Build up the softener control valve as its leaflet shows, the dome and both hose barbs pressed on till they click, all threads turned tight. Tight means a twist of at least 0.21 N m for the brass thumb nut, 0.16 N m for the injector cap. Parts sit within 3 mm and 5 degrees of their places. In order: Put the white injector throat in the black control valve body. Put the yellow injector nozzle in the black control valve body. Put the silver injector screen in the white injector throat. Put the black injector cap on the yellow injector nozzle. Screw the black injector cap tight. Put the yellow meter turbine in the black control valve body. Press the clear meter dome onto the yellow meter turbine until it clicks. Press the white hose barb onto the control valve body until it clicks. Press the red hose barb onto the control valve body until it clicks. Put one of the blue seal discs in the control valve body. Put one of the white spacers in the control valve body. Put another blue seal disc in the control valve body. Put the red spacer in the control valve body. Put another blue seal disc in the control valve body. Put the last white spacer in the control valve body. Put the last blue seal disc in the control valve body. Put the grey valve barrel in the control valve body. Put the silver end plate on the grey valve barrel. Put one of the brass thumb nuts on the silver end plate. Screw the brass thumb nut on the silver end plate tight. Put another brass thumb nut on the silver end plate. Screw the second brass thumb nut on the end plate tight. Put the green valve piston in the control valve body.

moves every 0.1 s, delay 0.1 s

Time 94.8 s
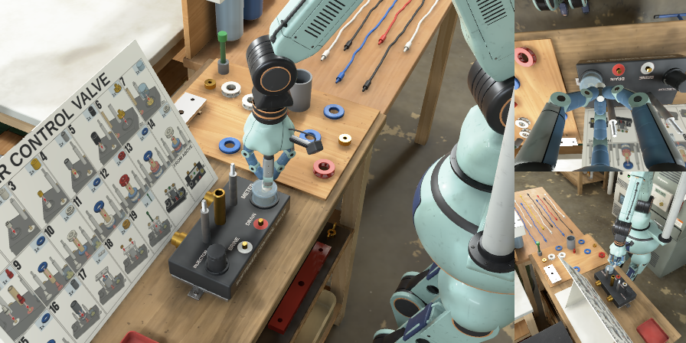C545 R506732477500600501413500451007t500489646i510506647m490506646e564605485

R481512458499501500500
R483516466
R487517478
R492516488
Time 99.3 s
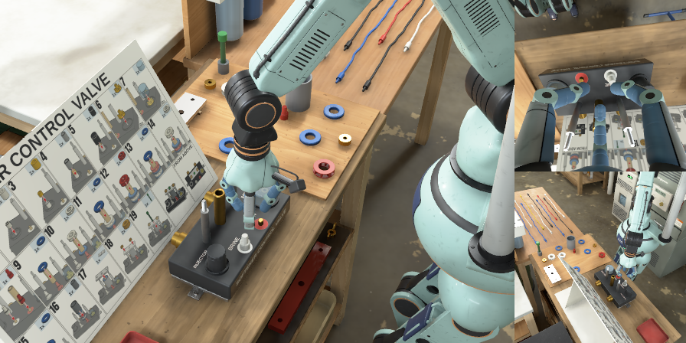C545 R500733462499600500410499456035t500474646i522513647m478513646e557610478

R521490546500507500500
R521495549500508500500
R520498551500508499500
R518501552501508499500
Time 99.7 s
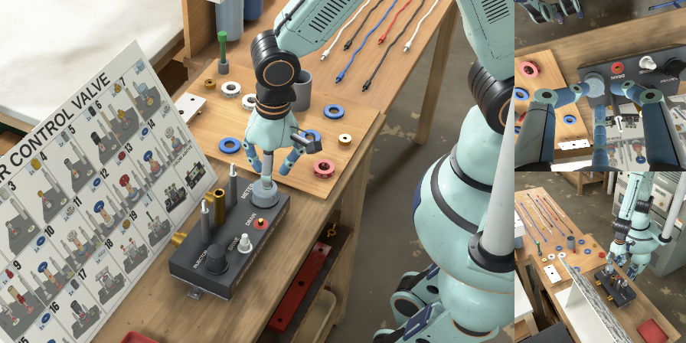C545 R509730482499600499406499466036t500474646i522513647m478513646e567604487

R516503552501508500500
R514505553501508500500
R512507554501508499500
R509509553501508499500
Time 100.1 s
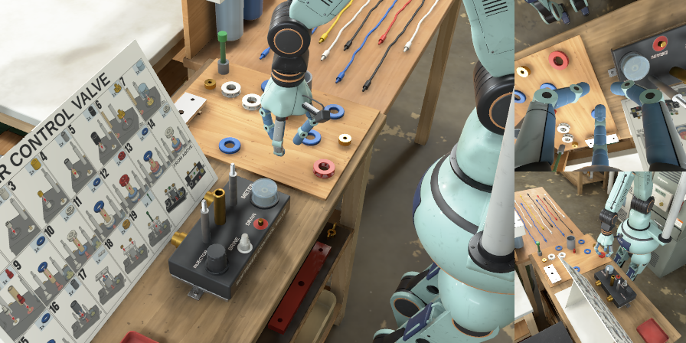C545 R516731508499600499402499479036t500474646i522513647m478513646e571602497

R507510553501508500500
R506511554501507500500
R504513554501507500500
R501514554501508500500
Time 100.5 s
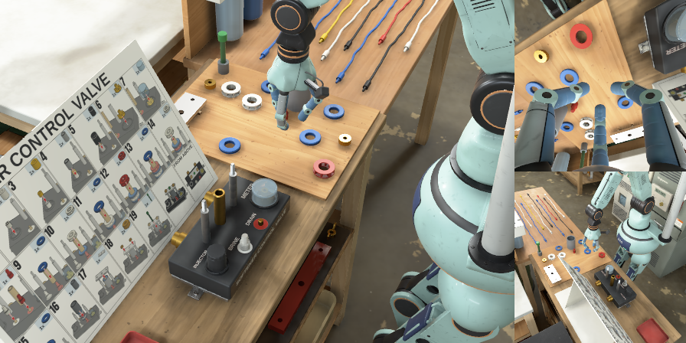C545 R519735528499600499401499489036t500474646i522513647m478513646e569604504

R499516553501508500500
R498519551501507499500
R497521547502506500500
R497521535502505500500
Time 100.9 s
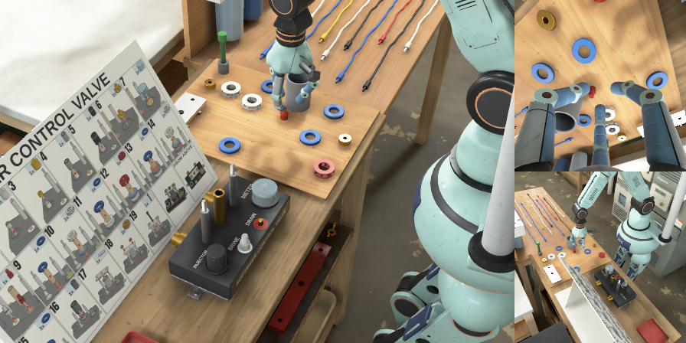C545 R518744553500600499400500501036t500474646i522513647m478513646e562614520

R498518521501503500500
R498511510
hold
hold
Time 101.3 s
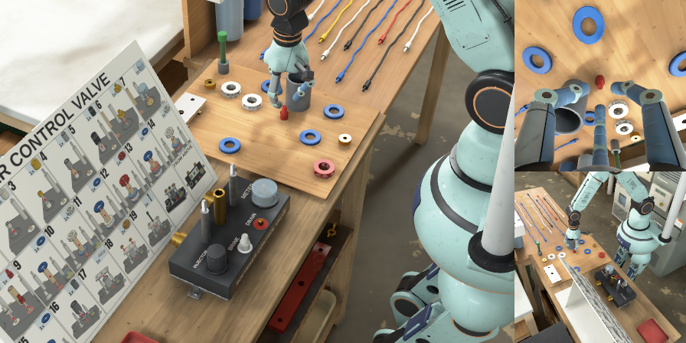C545 R517749559500600499400500504036t500474646i522513647m478513646e559618524

hold
R501507499t500504500i495498500m504498500
R501513498
R501514499i495497500
